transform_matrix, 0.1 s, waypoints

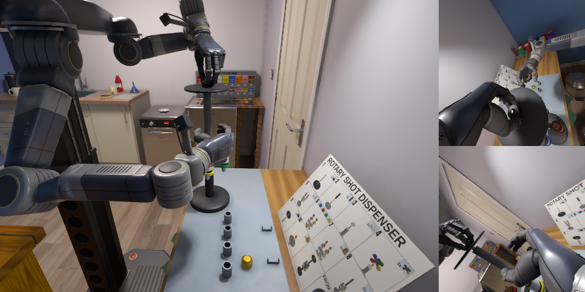R 440 -177 355, -28 96 2, 96 28 -1, 44, tips 15 17 124, 24 77 126, 6 76 125, -10 40 66, -21 39 59. L 421 -35 466, -1 0 -100, -56 83 0, 22, tips 16 -27 124, 24 -64 125, 7 -66 125, -10 -43 55, -22 -42 51. Base. Camera 485 -734 565, -3 91 -42, 100 4 0
right matrix: 0.018 0.958 -0.285 0.440 -0.011 0.285 0.958 -0.177 1.000 -0.014 0.016 0.355; gripper: 0.044; thumb: 0.015 0.017 0.124; index: 0.024 0.077 0.126; middle: 0.006 0.076 0.125; ring: -0.010 0.040 0.066; little: -0.021 0.039 0.059
left matrix: -0.827 -0.563 -0.007 0.421 -0.563 0.827 -0.004 -0.035 0.008 0.001 -1.000 0.466; gripper: 0.022; thumb: 0.016 -0.027 0.124; index: 0.024 -0.064 0.125; middle: 0.007 -0.066 0.125; ring: -0.010 -0.043 0.055; little: -0.022 -0.042 0.051
base: 0.000 0.000 0.000

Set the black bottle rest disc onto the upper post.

right matrix: 0.017 0.958 -0.285 0.440 -0.011 0.285 0.958 -0.176 1.000 -0.014 0.015 0.355; index: 0.023 0.077 0.126; middle: 0.006 0.075 0.125; ring: -0.010 0.040 0.065; little: -0.022 0.039 0.058
left matrix: -0.831 -0.556 0.003 0.421 -0.556 0.831 0.006 -0.034 -0.005 0.003 -1.000 0.459; gripper: 0.008; thumb: 0.017 -0.047 0.118; index: 0.022 -0.054 0.123; middle: 0.006 -0.056 0.121; ring: -0.010 -0.044 0.055; little: -0.021 -0.042 0.051
